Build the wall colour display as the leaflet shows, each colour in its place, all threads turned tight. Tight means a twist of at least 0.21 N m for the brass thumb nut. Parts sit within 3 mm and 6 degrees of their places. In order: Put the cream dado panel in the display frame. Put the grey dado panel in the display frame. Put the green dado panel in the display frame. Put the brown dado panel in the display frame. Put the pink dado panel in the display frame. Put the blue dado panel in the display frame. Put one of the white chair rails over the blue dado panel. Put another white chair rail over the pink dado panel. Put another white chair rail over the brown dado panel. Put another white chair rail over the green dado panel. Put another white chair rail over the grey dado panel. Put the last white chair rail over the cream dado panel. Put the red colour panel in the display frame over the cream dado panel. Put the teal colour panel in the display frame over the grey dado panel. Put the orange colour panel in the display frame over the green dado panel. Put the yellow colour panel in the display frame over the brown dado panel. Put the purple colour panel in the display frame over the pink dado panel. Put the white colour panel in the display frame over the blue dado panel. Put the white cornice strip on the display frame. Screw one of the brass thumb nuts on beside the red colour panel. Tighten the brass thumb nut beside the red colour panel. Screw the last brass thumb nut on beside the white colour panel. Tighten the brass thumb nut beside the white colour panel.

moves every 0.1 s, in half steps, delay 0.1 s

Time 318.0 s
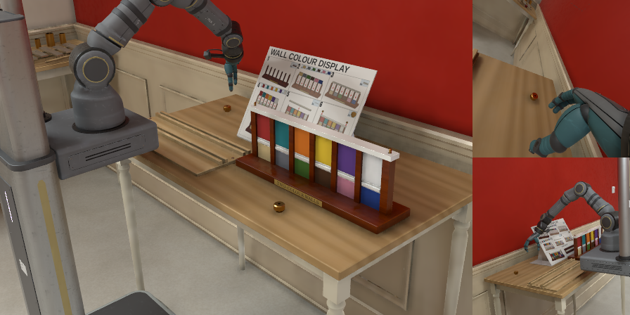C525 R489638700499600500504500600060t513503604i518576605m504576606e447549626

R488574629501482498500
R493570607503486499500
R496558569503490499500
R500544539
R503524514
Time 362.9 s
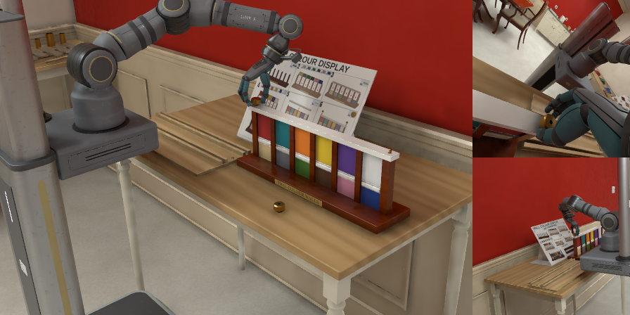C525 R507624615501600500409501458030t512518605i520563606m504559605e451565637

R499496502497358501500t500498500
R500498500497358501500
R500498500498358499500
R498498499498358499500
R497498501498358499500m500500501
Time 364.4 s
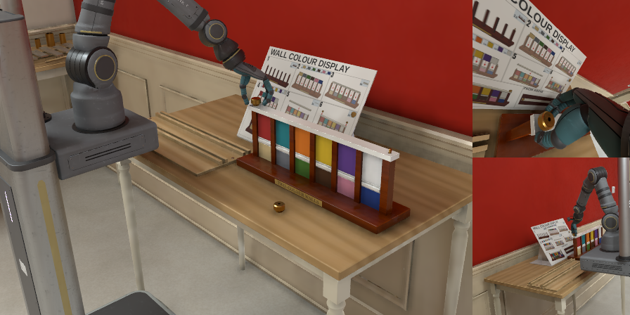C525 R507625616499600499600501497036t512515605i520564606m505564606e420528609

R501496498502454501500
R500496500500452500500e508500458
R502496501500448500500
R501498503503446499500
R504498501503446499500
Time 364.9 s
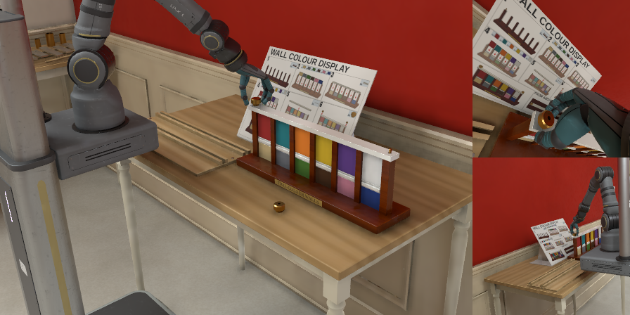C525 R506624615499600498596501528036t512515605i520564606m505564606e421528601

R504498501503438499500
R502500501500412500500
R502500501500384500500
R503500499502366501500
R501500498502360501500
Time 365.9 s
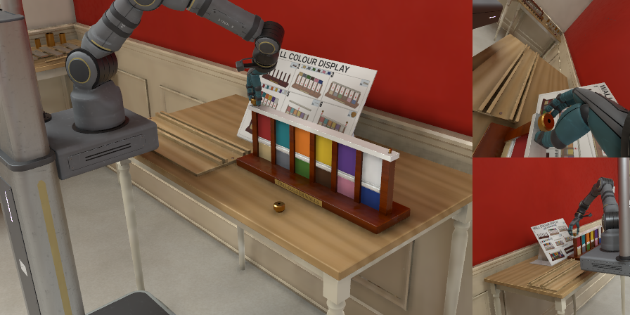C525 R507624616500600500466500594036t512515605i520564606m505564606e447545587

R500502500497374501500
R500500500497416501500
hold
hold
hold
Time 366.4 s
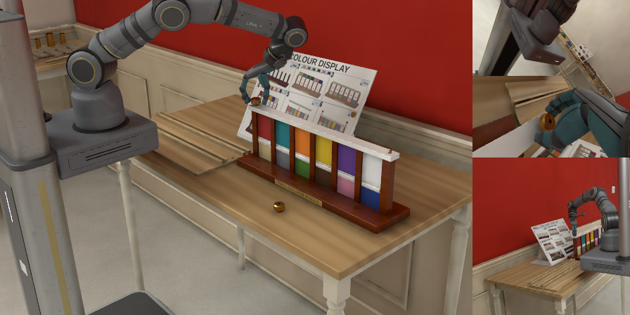C525 R507624616500600500409500542036t512515605i520564606m505564606e458557593

hold
R501500503498514499500
R501500503500530500500
R501500503500542500500
R503500503500542500500
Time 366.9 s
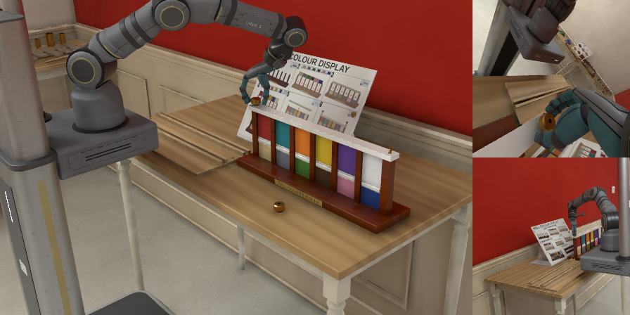C525 R507624616500600499414500551036t512515605i520564606m505564606e457555592

R503500503501532498500
R503500503501522498500
R502500501
R502498501500504500500
R500500500
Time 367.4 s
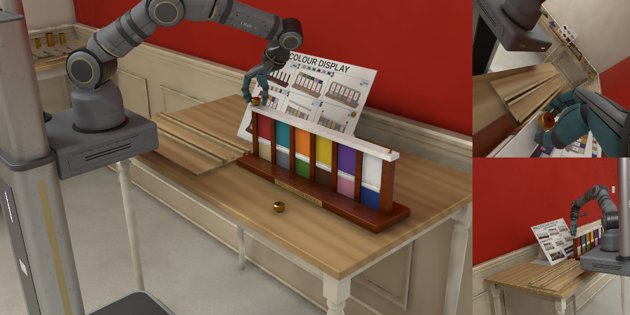C525 R507624616500600500425501566036t512515605i520564606m505564606e455553591

R500500500
hold
Rt500503500i500496500m500497500
R500500500500502500500t500505500i500494500m500494500
R500500500500504500500t500505500i500494500
R500500500500508500500t500505500i500493500m500494500
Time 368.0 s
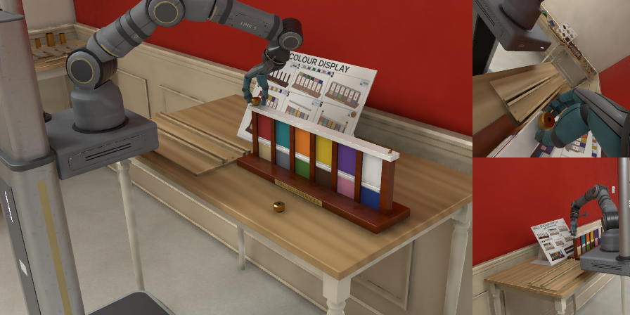C525 R507624616500600500426501567027t513519605i520559606m505559606e455553590

R500498500500512500500t500504500i500493500m500494500
R500498500500520500500t500504500i500498500m500494500
R500500500500534500500t500502500m500499499
R503500499500564500500t501512497i499491497m500494497
R502500501500594500500t503524491i498484495m500488494
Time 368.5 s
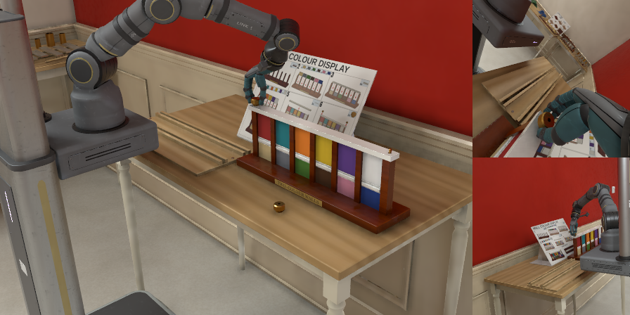C525 R507624616500600499437501578022t512521605i521557606m505556606e454552589

R500498500500616500500t504525491
R500498500500624500500t504525490i497484495m500488495
R500498500501626498500t505528488i496483494m499487494
R500498500501626498500t506531485i496482493m499486493
R500498500501626498500
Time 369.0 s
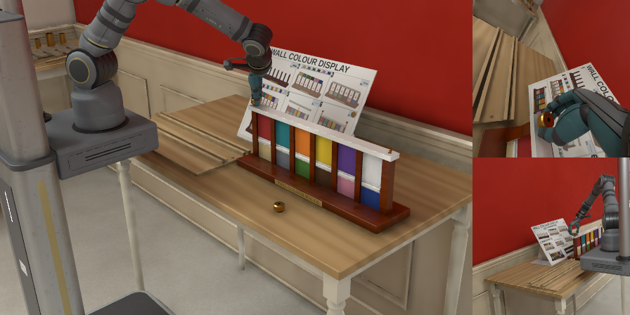C525 R507624616500600499528501596018t511523604i521554606m505553605e437536589

R499498502500624500500t506531486m499487494
R499498502500616500500
R499498502500608500500
R499500502500592500500
R501498503498574499500
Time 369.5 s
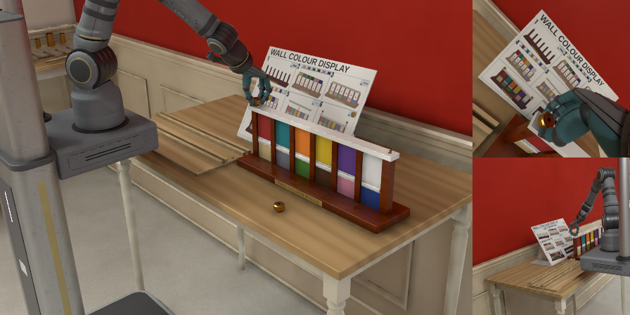C525 R507624616499600500591501542017t511523604i521554606m504553605e423529598

R501500503499558497500
R500500504499550497500
R500500504500546500500
R502500505500548500500e492502555
R503500503499554502500t508531486
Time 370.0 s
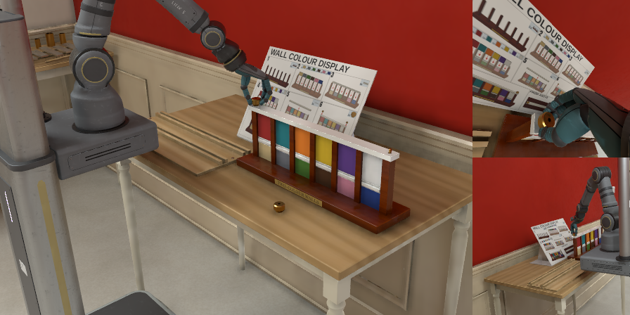C525 R507625616500600500600500506017t511524604i521554606m504553605e421528606

R503500503498560499500
R503498503496564499500e492516574
R503498503496562499500
R505498504496558499500
R505498504496552499500
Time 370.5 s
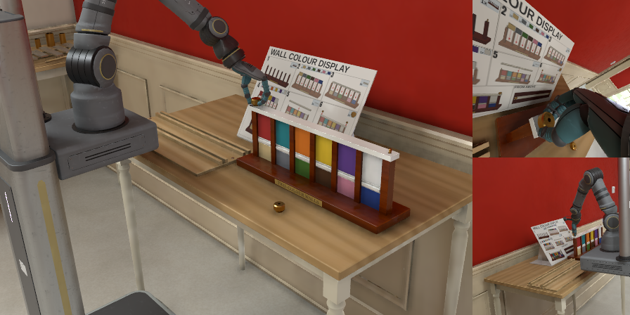C525 R507625616500600501592500462017t511523604i521554606m504553605e419530619

R505498504498548499500
R505498504498548499500
R505498504497548501500
R505498504497548501500
R506498502497546501500t509532485i496482492
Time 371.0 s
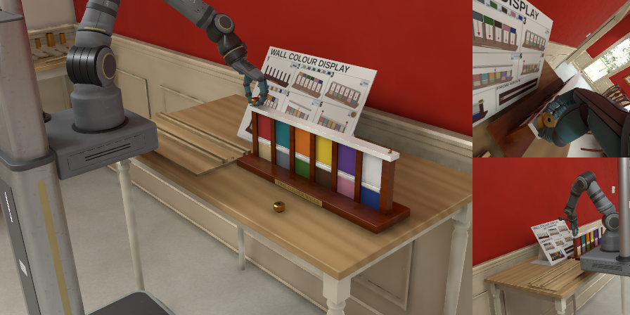C525 R506625616500600500569500428017t511523604i521554606m504553605e420535631

R506498502498546499500
R506498502498546499500
R506498502500548500500
R506498502499548502500
R506498502499548502500
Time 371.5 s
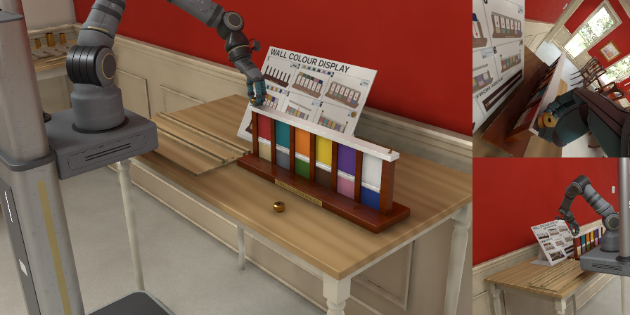C525 R507625616500600500540500408018t511523604i520554605m504553605e424541637

R506498502497548501500
R506498502498548499500
R504498501498548499500
R504498501500548500500t512532485i497482493
R504498501499548502500
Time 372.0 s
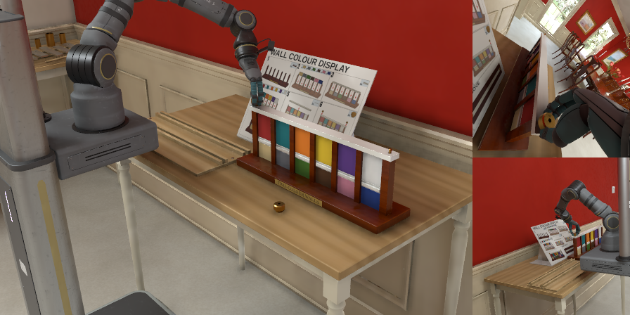C525 R507625616501600500509500400017t508524604i520554605m504554605e429546641

R504498501499548502500
R504498500499548502500
R504498500499544502500t515532485
R502498501500534500500
R502498501500526500500
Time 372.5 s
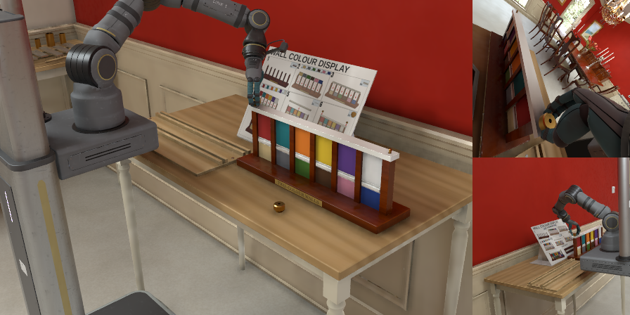C525 R507625616500600500472500404017t506524603i520553605m504555605e437553642

R502498501500520500500
R500500500500500500500t518532484m500485493
hold
hold
hold
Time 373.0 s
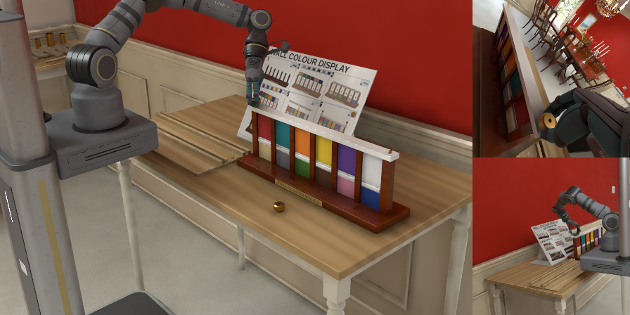C525 R507625616501600500470500405018t507524604i520554605m505555605e437553642

R503500499
Rt517532485
Rt510516495i499491497m500493497
Rt500499500i500501500m500500501
Rm500501500
R503498499t501499500i499502500m500502500
R502490501t502499500i499502500m500502499
R500480500t502497500i500503500m500503500
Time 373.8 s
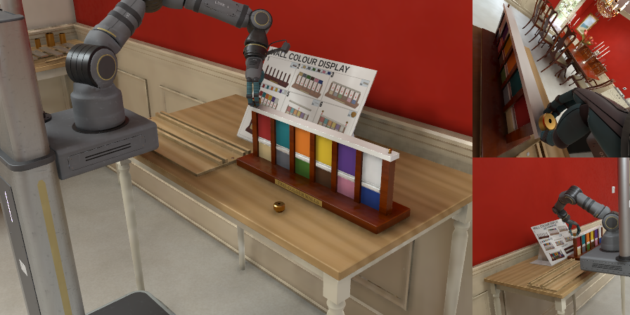C525 R507625616501600500470500405022t506521604i520555605m505556605e437553642

R503466493500492500500t504491500i500509500m500509500
R505456481500480500500t505485500i500514500m500513500
R511456461500462500500t504484501i500517500m500517500
R515466439500446500500m500511500
R517484423500432500500
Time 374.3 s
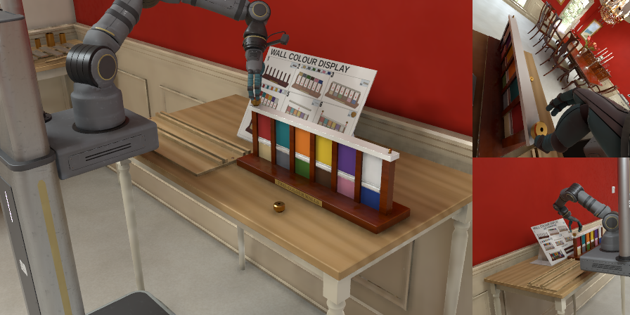C525 R508618613501600500479500402049t511508604i520569606m505570605e435549640

R518500417500424500500t501499500
R515514418498420499500t501500500
R513522423498418499500
R511526427498418499500
R511530433500418500500
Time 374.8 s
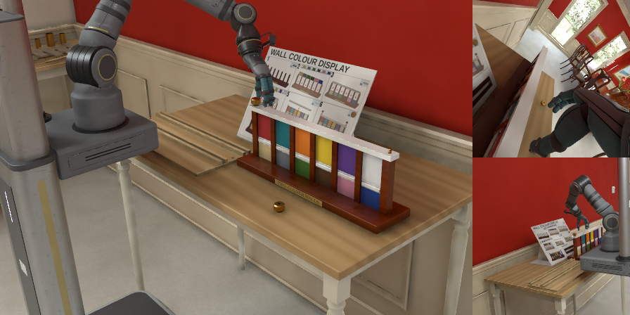C525 R511618595500600500540500408060t513503605i520576605m505575605e428537628

R510534437500416500500
R509536439500416500500
R508532447501424498500
R507524455501438498500
R506520464501448498500
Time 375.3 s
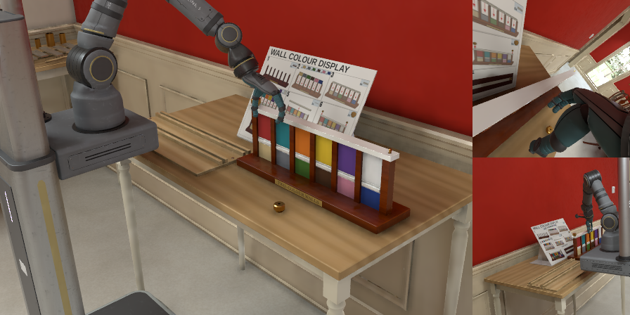C525 R513625583499600500582501443060t513503605i520576605m505575605e429532613

R506518468501454498500
R505520470501456498500e503504409
R505518472501458498500e500508408
R505518472500456500500e497514402
R505520470502454501500e495522393
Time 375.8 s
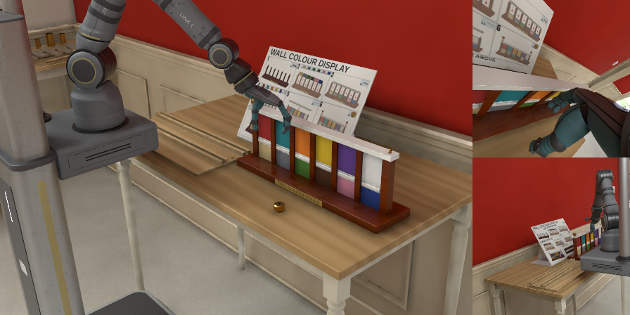C525 R514630576500600500597500476060t513503605i520576605m505575605e430532594

R506526462502442501500e491542370
R507532454503430499500e490562356
R509534443503420497500
R511538440501416496500
R511542438501416498500
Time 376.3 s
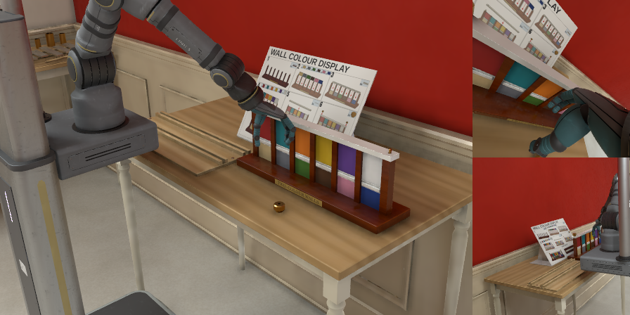C525 R515636566499600500596501527060t513503605i520576605m505575605e429546562

R510548437501418498500
R510554435500418500500
R508558435500420500500
R509562439500428500500
R508560447500440500500
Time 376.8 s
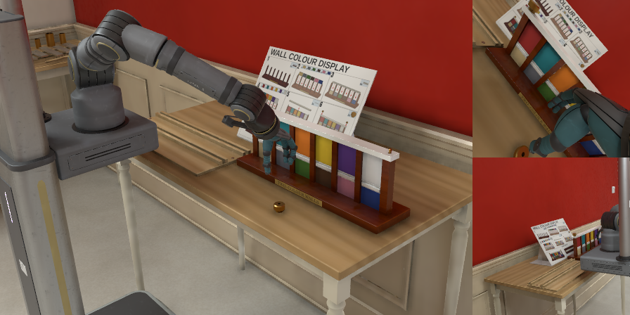C525 R518646553500600500567500575060t513503605i520576605m505575605e434566550

R505552465498458499500
R503540482497472501500
R500522494
hold
hold
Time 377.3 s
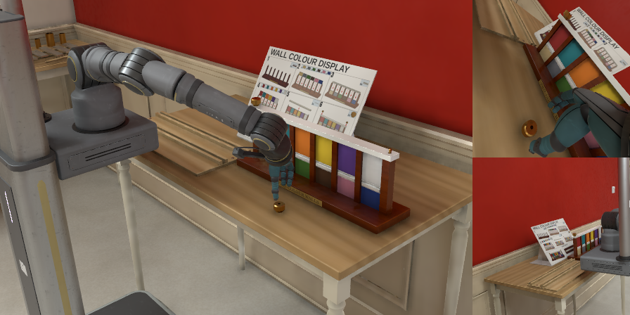C525 R518657546499600500540500592060t513503605i520576605m505575605e444584551

hold
R500504500t500503500i500497500m500497500
R497510501501498498500t500509500i500492500m500495500
R494524500t500510500i500490500m500495500
R494534500t500504500i500496500m500495500
R494542500t500504500i500496500m500495500
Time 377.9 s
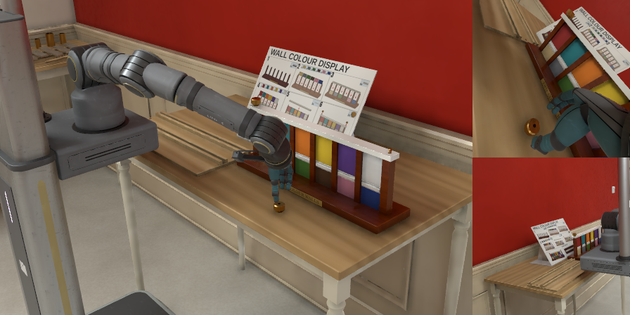C525 R518659545500600500539500592049t513509605i520569606m505571605e444585551

R496542500t500500499i500499500m500499500
R497534501498500499500t500505500i500497500m500498500
R500524500t500499500i500499500
Rt500504500i500497500m500496500
Rt500499500i500500499m500498500
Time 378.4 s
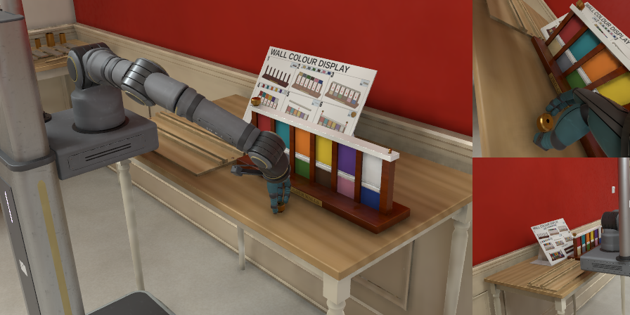C525 R517667545500600500539500592041t513513604i520565606m505567605e445590551

Ri500501500
Rt500499500
Ri500501500
Rt500503500i500497500m500497500
Rt500505500i500495500m500495500
R499500504i500495500m500495500
Rt500504500i500495500m500495500
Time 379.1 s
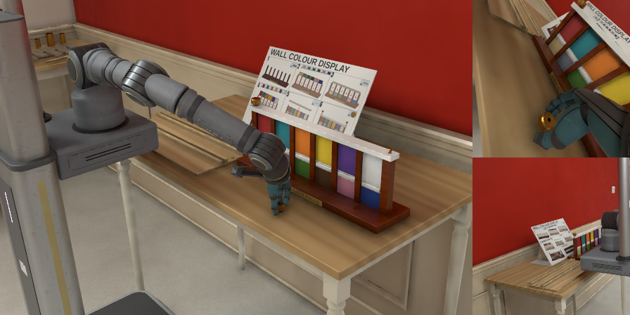C525 R517667545500600500539500592036t513515604i520564605m505563605e445590551

Rt500504500i500495500m500495500
Rt500504500i500495500m500495500
R502498501t500504500i500495500m500495500
Rt500504500i500495500m500495500
Rt499500500i500495500m500500499
